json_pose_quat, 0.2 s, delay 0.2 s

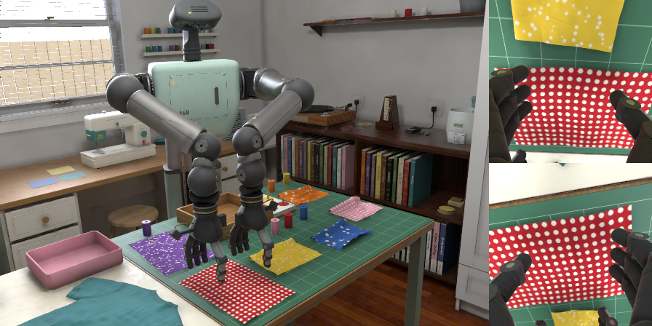R 641 -98 70, 0 0 -100, -93 -36 1, 89, tips 0 -54 145, 23 52 147, 0 53 147, -23 53 147. L 599 34 64, -1 -1 -100, 92 40 -1, 90, tips 0 55 145, 23 -53 147, 0 -53 147, -23 -53 147. Base. Camera 1639 -284 624, -92 27 -27, 29 96 -4
{"right": {"position": [0.641, -0.098, 0.070], "rotation": [0.003, 0.824, -0.566, 0.000], "gripper": 0.089, "thumb": [0.000, -0.054, 0.145], "index": [0.023, 0.052, 0.147], "middle": [0.000, 0.053, 0.147], "ring": [-0.023, 0.053, 0.147]}, "left": {"position": [0.599, 0.034, 0.064], "rotation": [0.000, -0.547, -0.837, 0.005], "gripper": 0.090, "thumb": [0.000, 0.055, 0.145], "index": [0.023, -0.053, 0.147], "middle": [0.000, -0.053, 0.147], "ring": [-0.023, -0.053, 0.147]}, "base": [0.000, 0.000, 0.000]}

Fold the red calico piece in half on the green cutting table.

{"right": {"position": [0.674, -0.095, 0.042], "rotation": [0.008, 0.847, -0.531, -0.005], "gripper": 0.090, "index": [0.023, 0.053, 0.147]}, "left": {"position": [0.613, 0.031, 0.035], "rotation": [0.000, -0.524, -0.851, 0.008], "gripper": 0.091}}
